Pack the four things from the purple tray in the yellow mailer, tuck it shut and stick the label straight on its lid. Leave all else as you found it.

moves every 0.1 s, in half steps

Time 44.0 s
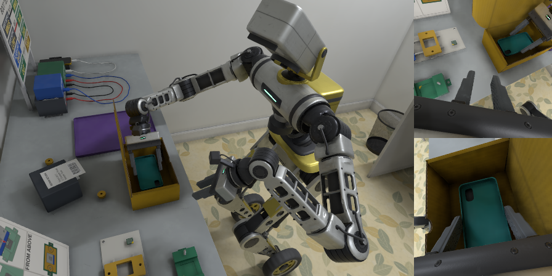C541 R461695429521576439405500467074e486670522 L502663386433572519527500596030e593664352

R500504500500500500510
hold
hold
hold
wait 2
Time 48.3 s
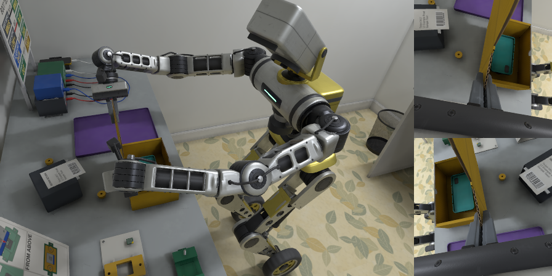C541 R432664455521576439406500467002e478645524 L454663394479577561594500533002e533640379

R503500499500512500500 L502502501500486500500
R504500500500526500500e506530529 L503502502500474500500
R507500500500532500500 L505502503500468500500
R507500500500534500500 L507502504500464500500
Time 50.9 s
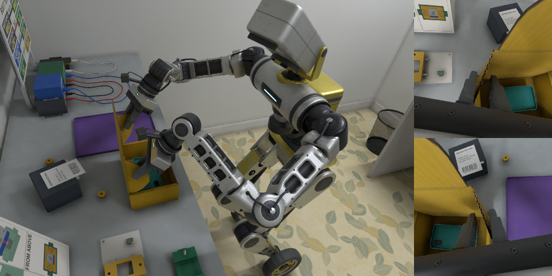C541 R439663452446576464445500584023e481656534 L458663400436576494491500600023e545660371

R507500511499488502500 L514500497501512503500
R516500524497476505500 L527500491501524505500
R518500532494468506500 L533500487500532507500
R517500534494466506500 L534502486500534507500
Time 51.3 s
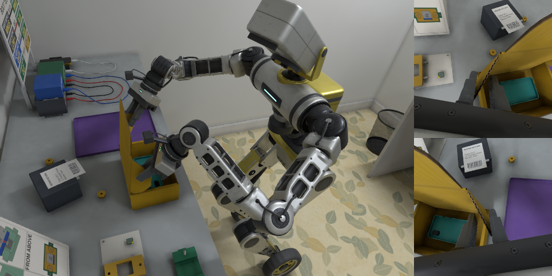C541 R442663457450574455433500574022e484658543 L463663398433574504506500600022e552662366

R513502536494466506500 L531502479502534508500
R509500536492464505500 L527500474502534508500
R502500536493464503500 L524500472502536508500
R494500536493466503500 L520500470502536508500
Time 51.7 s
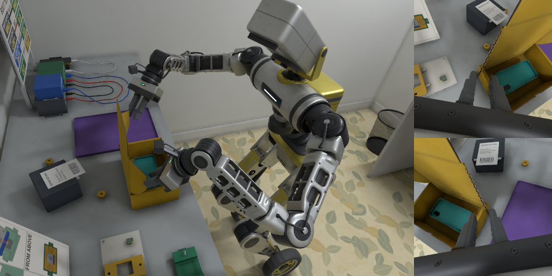C541 R444663464460570441417500557022e490658557 L468664394432570521529500596022e563664360

R484500530493466503500 L508500467503534507500
R475498522492466505500 L493498465505534508500
R461496511491464504500 L477496465505534508500
R451496503492464502503 L464496467505534508503
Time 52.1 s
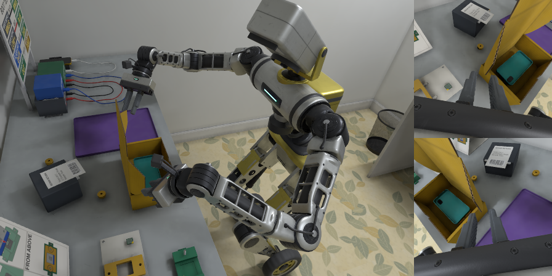C541 R438663469478565427405501530022e492658560 L468663386437565543555499583022e565664359

R451496496492466502500 L459496475505536508500
R461498488491466504500 L463498484505536508500
R476498478491466504500 L467498501506534509500
R487500471490466501504 L470500515508534507504
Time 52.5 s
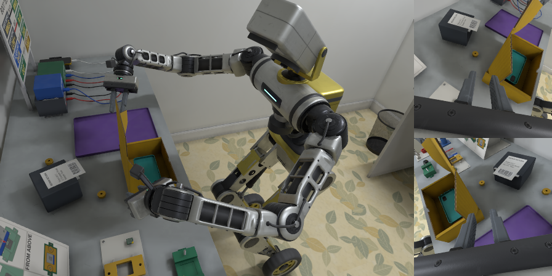C541 R430662467497559419400500504025e486658549 L460662383447559561576500565025e553659363

R498500468490466501500 L478500524508534507500
R508502467490466501511 L487500529509532505511
R519500465491468499500 L493502538509532505500
R526500462492470498511 L496502545507530504511
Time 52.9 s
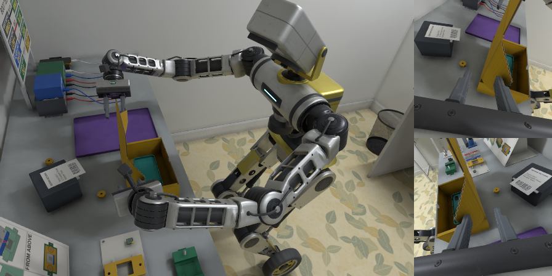C541 R431662460518553417402500478040e482656537 L456662389463552577590500544040e542653371

R530500458494478499500 L498500550505522503500
R532500454496486500495 L496498556502512501495
R529500452 L492500556500506500500
R523502451500500500487 L487500553500502500487
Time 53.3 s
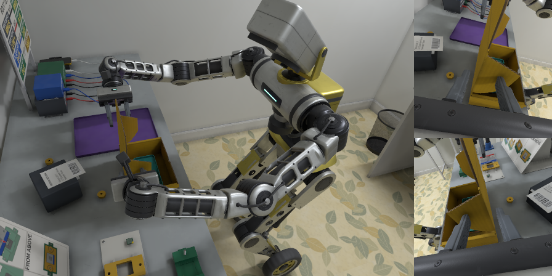C541 R438662450529550418406500466046e481656530 L455662400472550582594500533046e538652375

R517500452 L483500548
R511500455 L482502541
R505500473 L487500525
R499500490500500500483 L493500508500498500483
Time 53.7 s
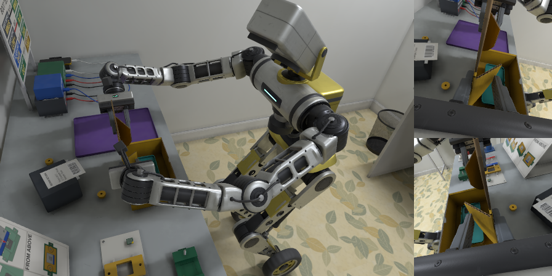C541 R440662442529550418406500467033e481657526 L452662409472550582595500533033e536653378

R494500499 L493500500
R490500497500500500491 L490500497500500500483
R488500497500502500491 L489500495
R490500497 L489500495
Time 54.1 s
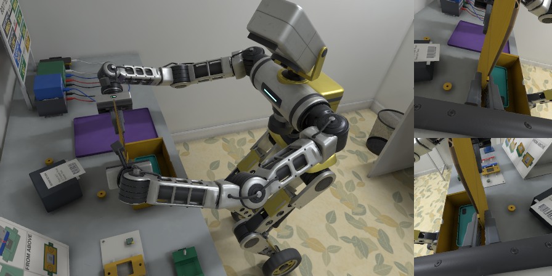C541 R439662441529550418406500466008e480656524 L451662408472550582595500532007e534651380

R492502498
hold
hold
hold
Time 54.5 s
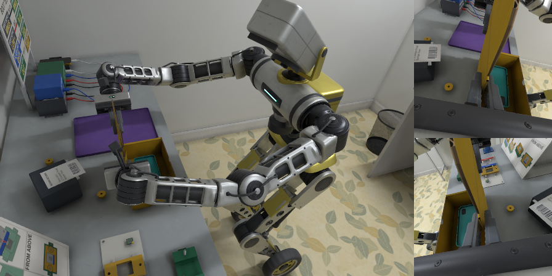C541 R438662441529549418406500467008e480655523 L450662408472550582595500532007e534650381

R500502500500500500516
hold
hold
R498498499
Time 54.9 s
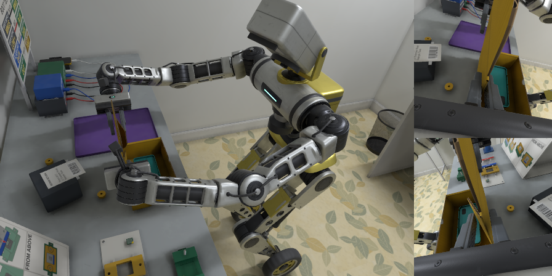C541 R438662441529549418406500466024e480655523 L450662408472550582594500533007e534650380

R495498516500502500511
R492500544
R488498570502502501504 L502502501498500503500
R483492583503506502500 L505502503498500508500
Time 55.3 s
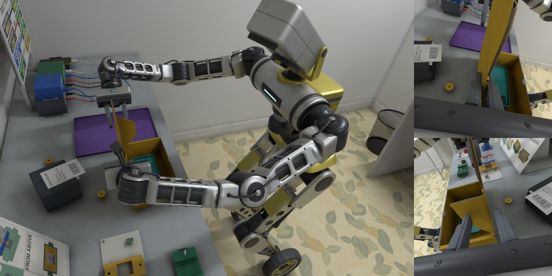C541 R436662452527550418405500468040e481656529 L450662408471550581594502533007e534651380

R487480572506514501495 L511504505495500516500
R501470545509524501500 L519506507491500527500
R514466520513528501493e512504549 L525508508489500533500e547564477
R522464506513528501500 L525510508489500533500
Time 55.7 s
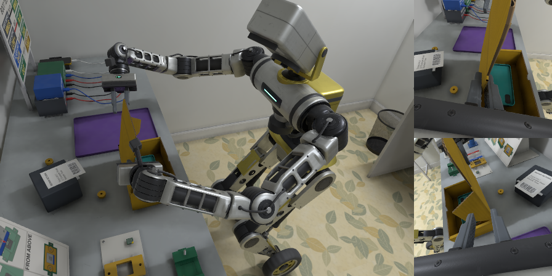C541 R437655461512557419401500486028e483656542 L454663410461548578592523532007e542661375

R527466493513528501492 L524512507489500533500
R535468481513528501500 L524516507488500535500
R543468468513528501491 L524518507488498535500
R549472457513528498500 L522520506486498534500
